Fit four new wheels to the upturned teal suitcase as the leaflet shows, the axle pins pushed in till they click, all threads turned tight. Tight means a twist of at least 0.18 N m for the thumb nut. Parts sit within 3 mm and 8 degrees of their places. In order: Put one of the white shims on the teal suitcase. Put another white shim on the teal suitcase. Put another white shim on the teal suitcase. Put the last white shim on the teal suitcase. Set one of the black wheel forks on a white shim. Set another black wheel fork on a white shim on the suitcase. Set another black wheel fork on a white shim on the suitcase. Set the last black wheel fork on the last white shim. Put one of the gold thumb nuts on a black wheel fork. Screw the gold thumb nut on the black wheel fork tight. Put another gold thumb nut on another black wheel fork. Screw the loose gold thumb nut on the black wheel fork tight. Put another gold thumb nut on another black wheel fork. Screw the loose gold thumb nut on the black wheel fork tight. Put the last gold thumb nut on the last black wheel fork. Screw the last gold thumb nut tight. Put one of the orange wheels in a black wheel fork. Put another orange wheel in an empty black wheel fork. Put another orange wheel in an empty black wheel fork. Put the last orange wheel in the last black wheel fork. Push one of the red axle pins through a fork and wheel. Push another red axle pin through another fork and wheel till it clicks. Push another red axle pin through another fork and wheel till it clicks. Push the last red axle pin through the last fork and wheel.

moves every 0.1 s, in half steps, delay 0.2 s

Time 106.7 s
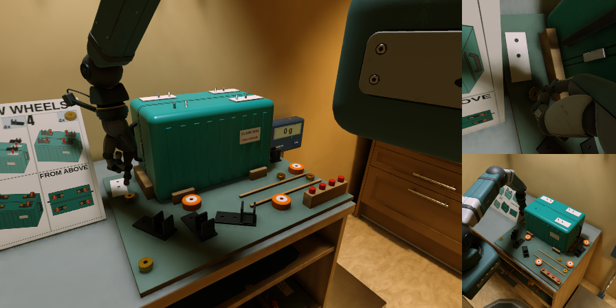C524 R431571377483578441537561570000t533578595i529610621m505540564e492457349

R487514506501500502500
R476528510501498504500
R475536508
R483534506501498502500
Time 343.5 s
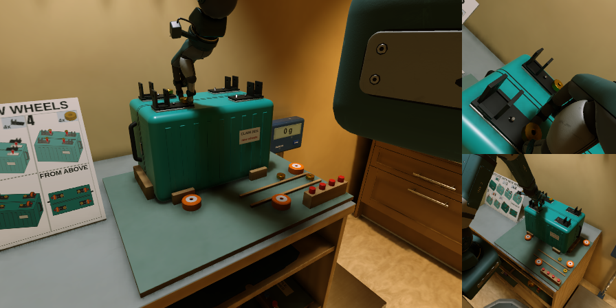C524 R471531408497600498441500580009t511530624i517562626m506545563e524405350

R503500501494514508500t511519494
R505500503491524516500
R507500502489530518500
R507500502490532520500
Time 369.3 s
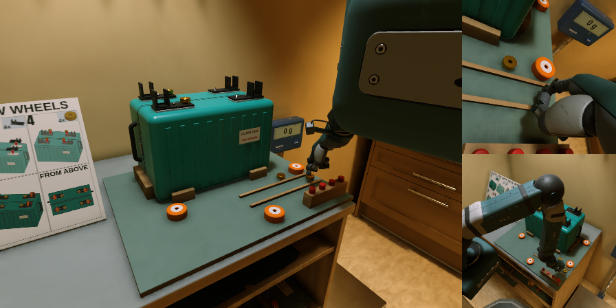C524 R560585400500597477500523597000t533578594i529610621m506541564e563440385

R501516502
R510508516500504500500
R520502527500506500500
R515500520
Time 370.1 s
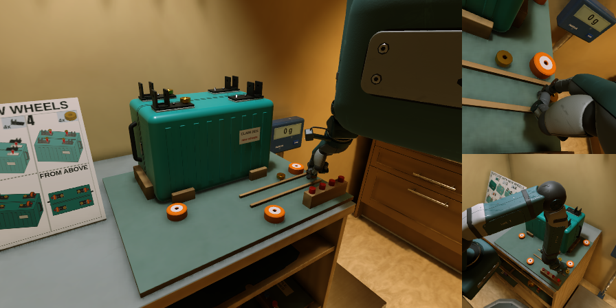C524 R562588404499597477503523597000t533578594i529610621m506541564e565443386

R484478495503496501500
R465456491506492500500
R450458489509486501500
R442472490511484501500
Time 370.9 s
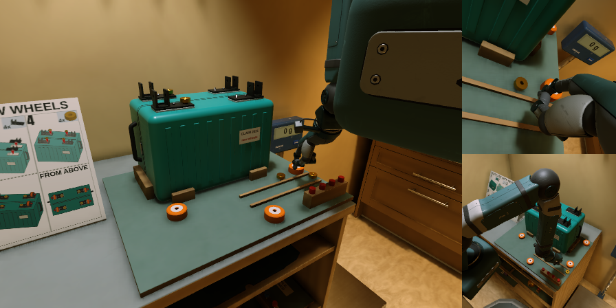C524 R549580402501599486490514599000t533578594i529610621m506541564e554435383

R498500501500500500500
hold
R496502499
R484514497500496500500
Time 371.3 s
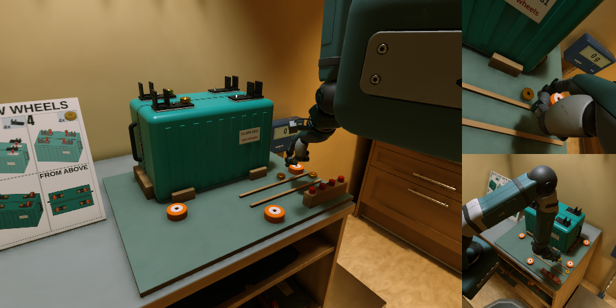C524 R547579401501599488488512598000t533578594i529610621m506541564e553435382

R473528494500492500500
R473536494500492500500
R480536496500494500500
R489528499
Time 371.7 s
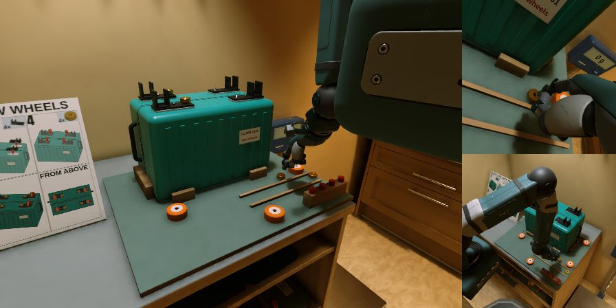C524 R543583401502599488484512598000t533578594i529610621m506541564e549440384

R496522499500498500500
R497518499
R499514503
R506508513500502500500
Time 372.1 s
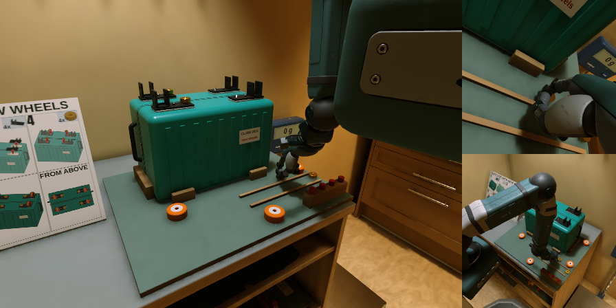C524 R541589400502599488482513598000t533578594i529610621m506541564e548445385

R512504523500504500500
R514500529500506500500
R514500529500506500500
R515500531500506500500
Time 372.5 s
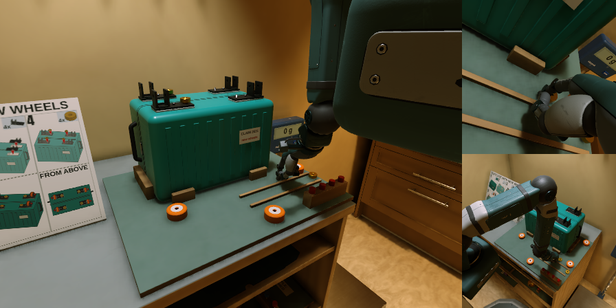C524 R542590404502599488484513598000t533578594i529610621m506541564e549446385

R516500528
R510500518500502500500
R504500507
hold
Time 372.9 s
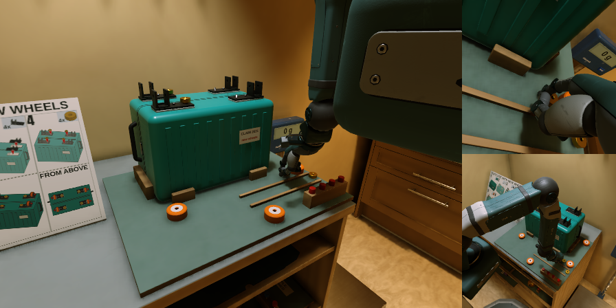C524 R545590410502599487487513598000t533578594i529610621m506541564e552446386

hold
hold
hold
hold
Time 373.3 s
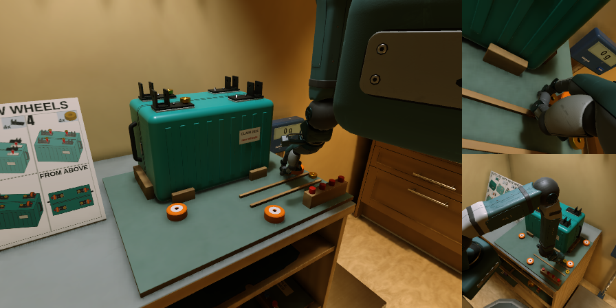C524 R545590410502599487487513598000t533578594i529610621m506541564e552446386

R509498490500502500500
R520498483500506500500
R526500483500506500500
R527502487500506500500
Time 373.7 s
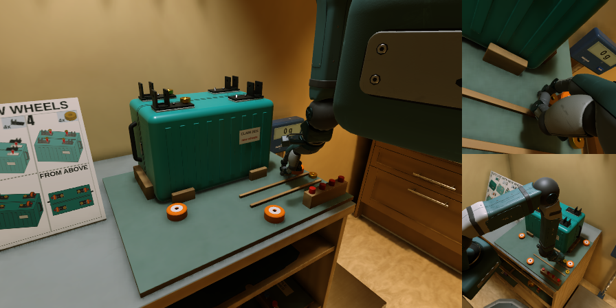C524 R546590409502599487488513598000t533578594i529610621m506541564e553446386

R527500499500508500500
R525500513500508500500
R510500518500502500500
R494500515
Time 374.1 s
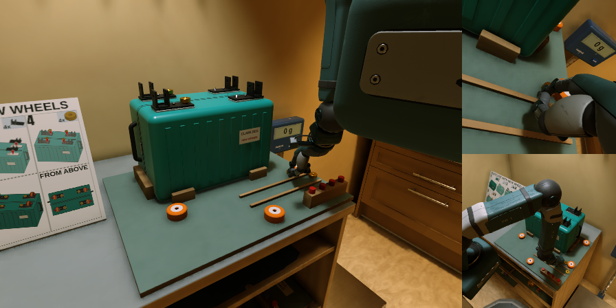C524 R552590407501599487493513599000t533578594i529610621m506541564e557446386

R483500512500496500500
R481500513500494500500
R486500509
hold
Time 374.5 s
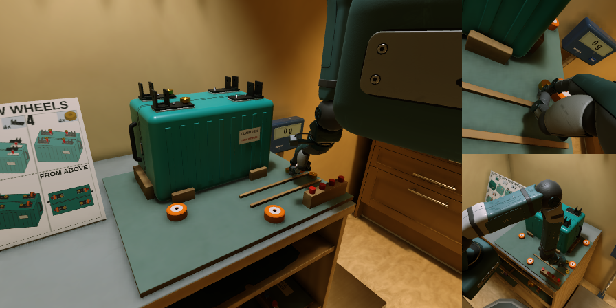C524 R550590410501599487492513599000t533578594i529609621m506541564e556446386

hold
hold
hold
R492474475500496500500
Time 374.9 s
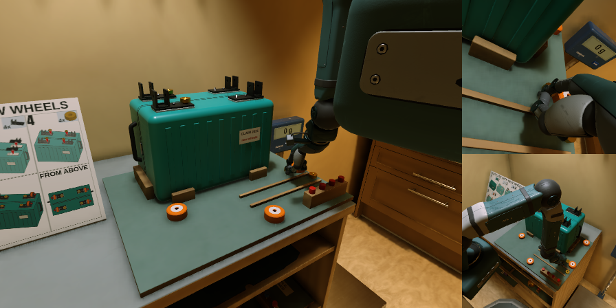C524 R549590411501599487491513599000t533578594i529610621m506541564e555446386

R483448449500494500500
R475446426502490499500
R469462420500488500500
R469472426498488501500
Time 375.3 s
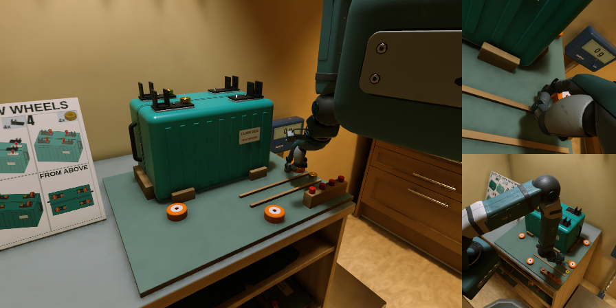C524 R547583404501599488488512599000t533578594i529610621m506541564e552439384

R473474439498490501500
R483482463
hold
hold
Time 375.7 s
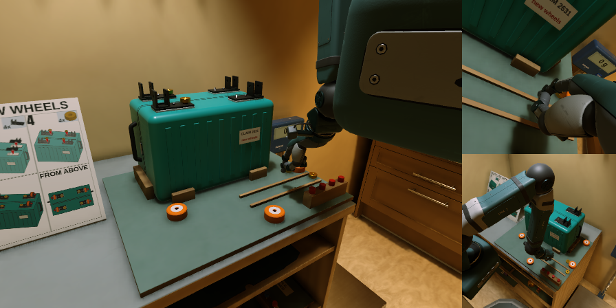C524 R542577390503599488480512597000t533578594i529610621m506541564e547434381

hold
hold
R506516511500502500500
R513530521500504500500
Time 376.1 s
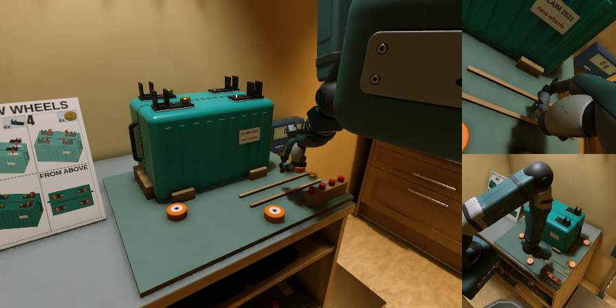C524 R541577389502599488480513597000t533578594i529610621m506541564e547434381

R513538521500506500500
R511536515
R506530506
R503522503
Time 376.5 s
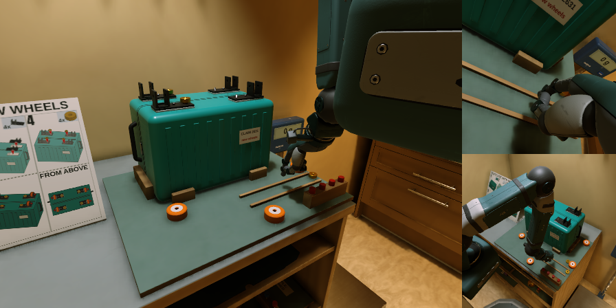C524 R543583393502599487483513598000t533578594i529610621m506541564e549441384

R501518502
R499516498
R488508496500496500500
R475502494500492500500
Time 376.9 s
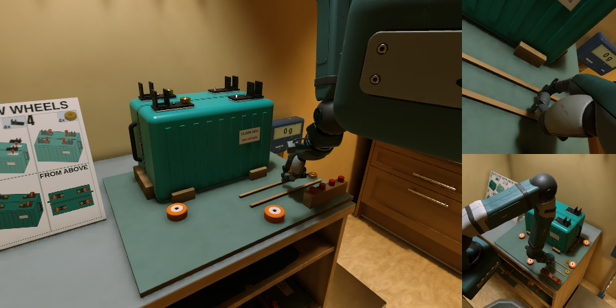C524 R544588393502599488483513598000t533578594i529610621m506541564e549445385

R468500492500490500500
R468500492500490500500
R468500492500490500500
R470500493500492500500
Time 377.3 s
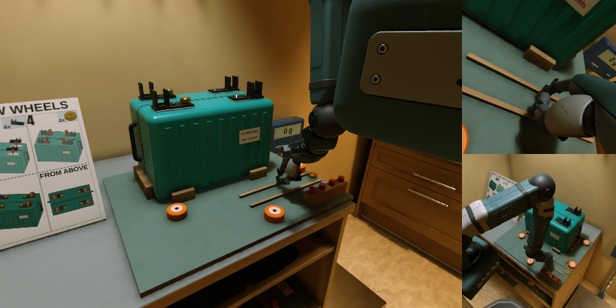C524 R539589392503599488478513597000t533578594i529610621m506541564e544446384

R479500494500494500500
hold
hold
hold
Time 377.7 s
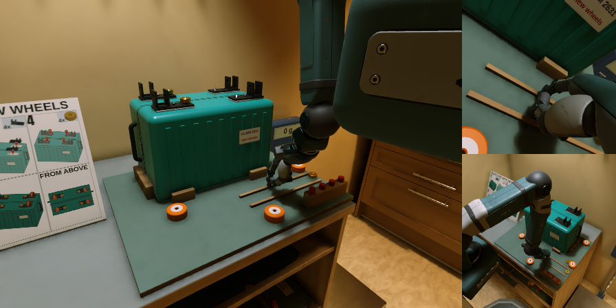C524 R534589391504599488473513595000t533578594i529610621m506541564e540446383

R525474504498508501500
R549450509496516499500
R574448513491524499500
R590464516489528499500
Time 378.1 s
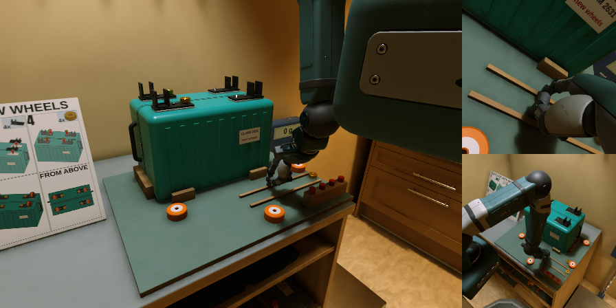C524 R537585391503599487476513596000t533578594i529610621m506541564e545440383

R596476516489530498500
R594484515489528498500
R585498514489524499500
R569510510491520499500
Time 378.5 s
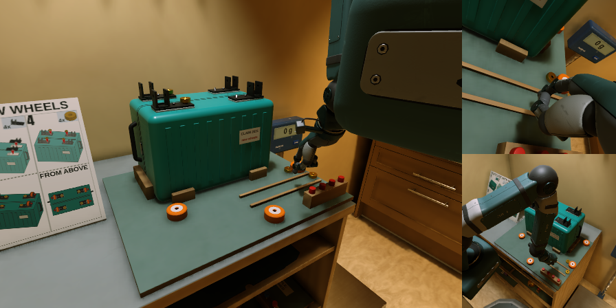C524 R555578394500598479496521598000t533578594i529610621m506541564e561432382

R542510505
hold
R504500499500500500500
hold
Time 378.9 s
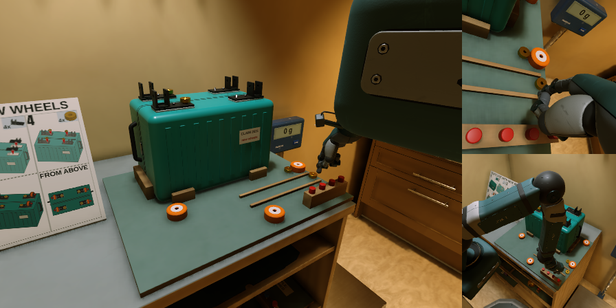C524 R566579396498597474507526596000t533578594i529610621m506541564e569433382

R501496502500498500500
R496476520499492498500
R490454539501482496500
R484458560501472491500
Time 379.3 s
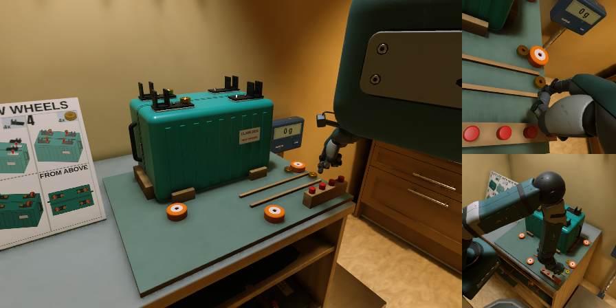C524 R566578396499597474506526596000t533578594i529610621m506541564e568431381

R481476576502466489500
R480488585502464489500
R479490587502464489500
R476490586502464489500
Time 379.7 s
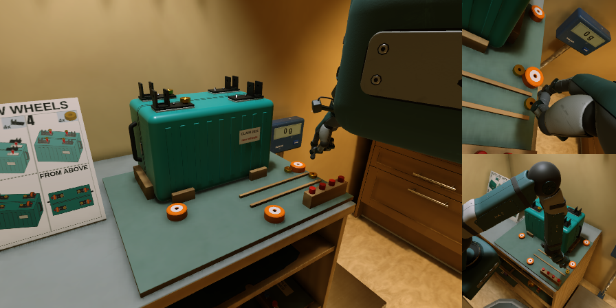C524 R563571410510597476488525596000t533578594i529610621m506541564e564426379

R476490586502464489500
R476492586504464486500
R474494587504464486500
R474494587504464488500
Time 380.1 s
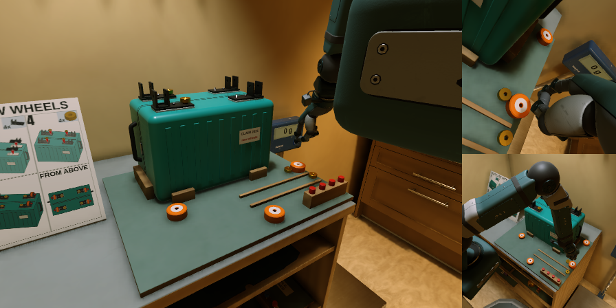C524 R559569428525595482465526590000t533578594i529610621m506541564e560430381

R474494587506464487500
R473496587506464485500
R473498587506464485500
R469500584506464485500
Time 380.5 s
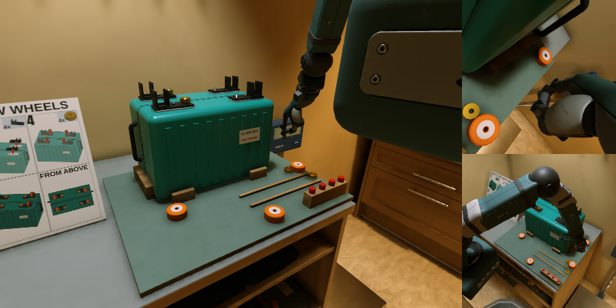C524 R554568447537593493445528579000t533578594i529610621m506541564e556437384

R467502583506466487500
R462506580508466487500
R457510578508464487500
R450516572510464486500
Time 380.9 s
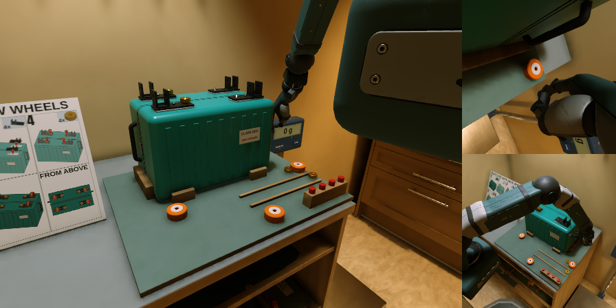C524 R548568466546588507430532564000t533578594i529610621m506541564e553449386

R445524563511466488500
R444532546511470490500
R449538530510476492500
R467526513507484496500
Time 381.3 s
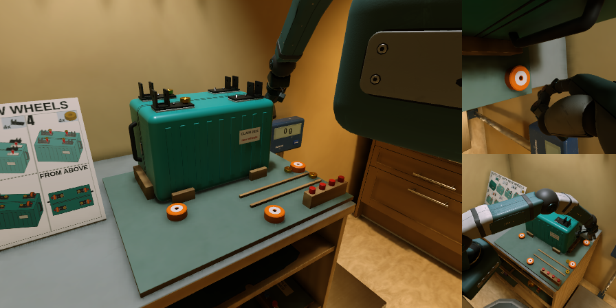C524 R538572480550583525419535547000t533578594i529610621m506541564e547466387

hold
hold
hold
R498516501
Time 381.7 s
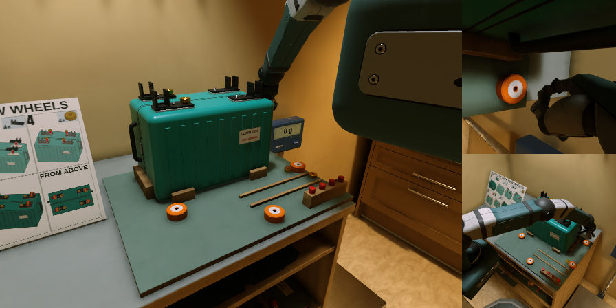C524 R532576483550580533416536540000t533578594i529610621m506541564e546472386

R496528501
R497530499
R499522498
R499518498
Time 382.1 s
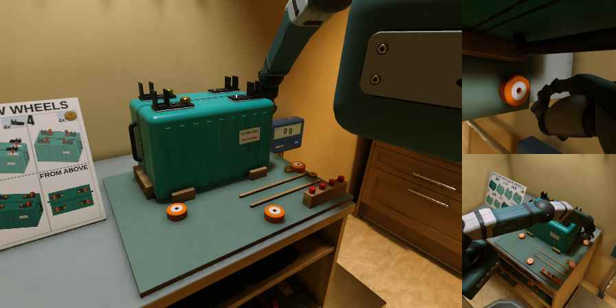C524 R532579483550580533416536540000t533578594i529610621m506541564e546477386

R501516497
R504508488492504501500
R510500473481508500500
R513494468477510499500
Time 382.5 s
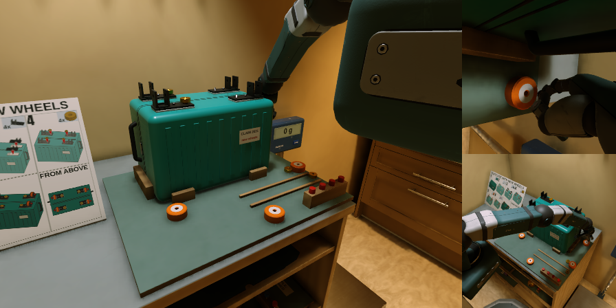C524 R532583483550580532416536540000t533578594i529610621m506541564e546481385

R514496466477510499500
R514496466478510499500
R514496468478510499500
R510496480
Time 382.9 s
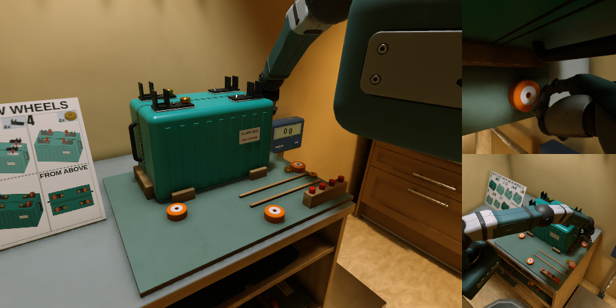C524 R534583475552584515419543540000t533578594i529610621m506541564e547478386

R504500492494502500500
hold
hold
R502500506503502501500
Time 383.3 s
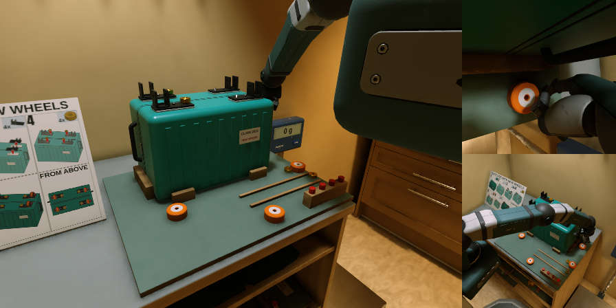C524 R536582472553585507421547539000t533578594i529610621m506541564e547479386

R504500507505506503500
R506500494499508503500
R508498480490510501500
R513496468483512499500
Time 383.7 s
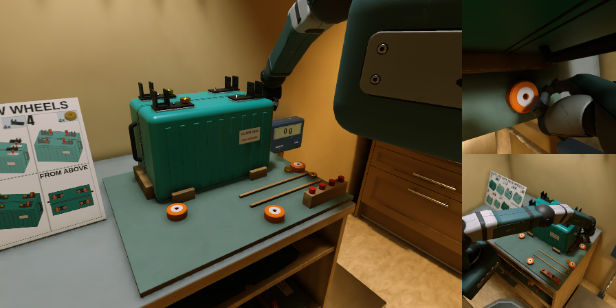C524 R537583472552585506421545542000t533578594i529610621m506541564e547478386

R515496463478514499500
R514496459478514499500
R512498462480514498500
R507498477487508500500
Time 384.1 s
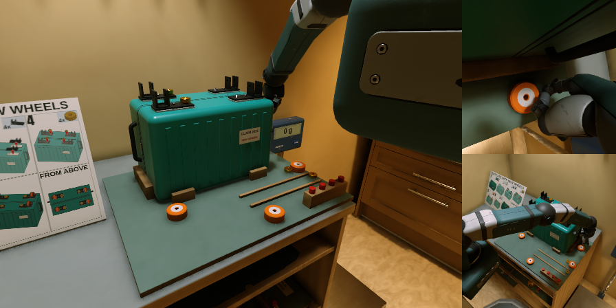C524 R539582465552585491425551543000t533578594i529610621m506541564e548476386

hold
hold
R500500500500500500500
R500500500502500499500
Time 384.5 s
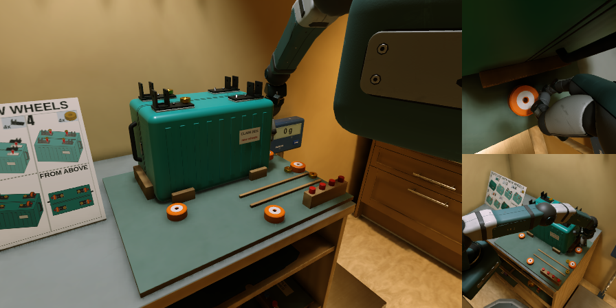C524 R541582461552583482428554542000t533578594i529610621m506541564e549476386

R500502500513494502500
R499504498524488502500
R498502494530484502500
R498504494532484502500
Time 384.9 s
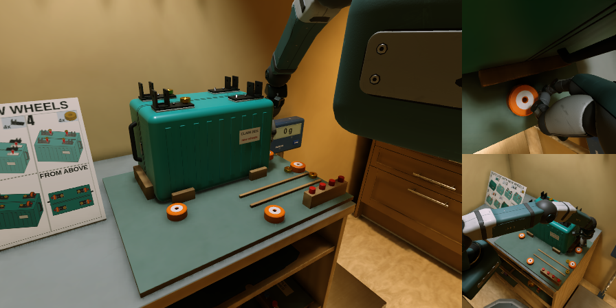C524 R541582461552585492425550544000t533578594i529610621m506541564e548468387

R496504495532484500500
R498504494530486501500
R506502485519492500500
R513502475
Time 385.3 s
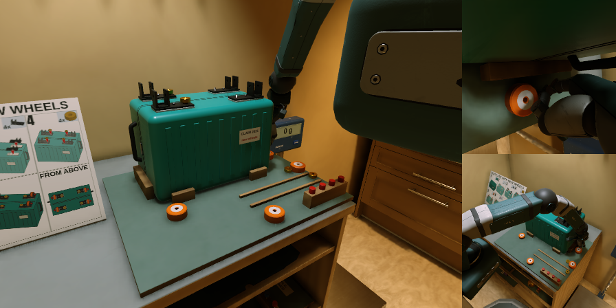C524 R540583461551584517420539546000t533578594i529610621m506541564e548458387

R519500468497502499500
R521500463
R523498463496504499500
R524498464
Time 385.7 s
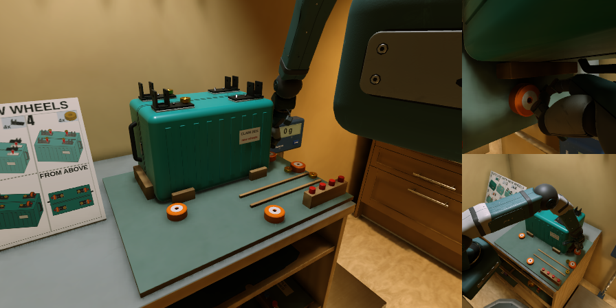C524 R543583455551584518420539546000t533578594i529610621m506541564e549453386

R516498478
hold
hold
hold
